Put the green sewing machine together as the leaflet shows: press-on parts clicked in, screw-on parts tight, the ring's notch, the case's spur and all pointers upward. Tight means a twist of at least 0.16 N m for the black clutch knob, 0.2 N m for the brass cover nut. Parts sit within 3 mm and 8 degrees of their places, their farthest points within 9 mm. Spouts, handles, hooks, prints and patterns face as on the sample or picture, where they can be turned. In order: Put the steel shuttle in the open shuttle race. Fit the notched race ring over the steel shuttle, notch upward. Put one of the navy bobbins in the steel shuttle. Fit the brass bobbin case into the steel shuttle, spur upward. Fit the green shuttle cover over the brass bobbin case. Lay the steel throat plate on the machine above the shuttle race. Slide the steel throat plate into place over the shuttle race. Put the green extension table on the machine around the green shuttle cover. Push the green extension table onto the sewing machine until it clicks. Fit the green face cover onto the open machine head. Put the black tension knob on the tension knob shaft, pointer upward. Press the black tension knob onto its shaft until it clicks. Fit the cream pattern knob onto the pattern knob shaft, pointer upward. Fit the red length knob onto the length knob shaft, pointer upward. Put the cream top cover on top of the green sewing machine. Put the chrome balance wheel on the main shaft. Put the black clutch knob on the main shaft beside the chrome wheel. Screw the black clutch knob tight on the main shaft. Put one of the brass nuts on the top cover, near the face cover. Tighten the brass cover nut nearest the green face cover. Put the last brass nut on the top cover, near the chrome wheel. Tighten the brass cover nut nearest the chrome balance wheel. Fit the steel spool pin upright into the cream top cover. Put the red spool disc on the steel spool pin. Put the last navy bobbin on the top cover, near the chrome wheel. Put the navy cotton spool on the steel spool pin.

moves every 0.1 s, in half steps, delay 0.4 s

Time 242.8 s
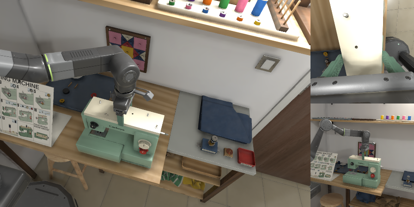C551 R488659361501600499476500403087e402578331

R496490498
R497480500
R497462502502498499500
R493448508500496497500
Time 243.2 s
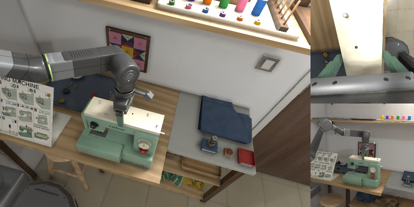C551 R488659360501600499476499403095e402578331

R486448524501494494500
R475460542503490490500
R461466568505482486500
R447470589507476482500
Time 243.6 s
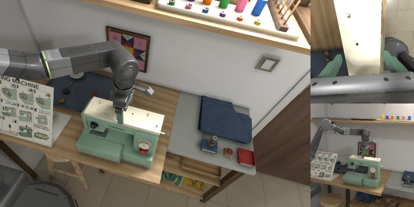C551 R488651361503600500477500403095e400577331

R434478604510474480500
R425488609512472480500
R421506607513472485500
R418526604514472489500
